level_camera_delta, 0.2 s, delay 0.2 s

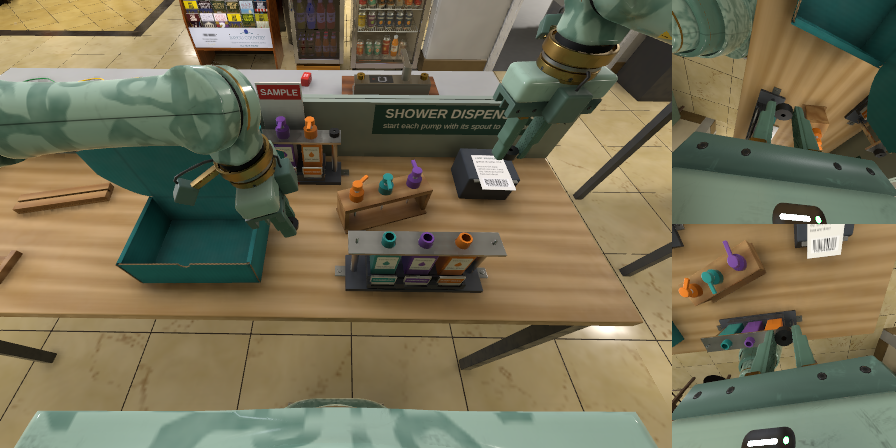R 267 285 338, 0 100 1, 100 0 9, 23. L -78 367 261, 22 98 3, -15 0 99, 24. Base. Head 0 55. Camera 1354, 0 82 57, 100 0 0

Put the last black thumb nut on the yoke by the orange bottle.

R500500500500500500477 L603506499503500485490 B500500500
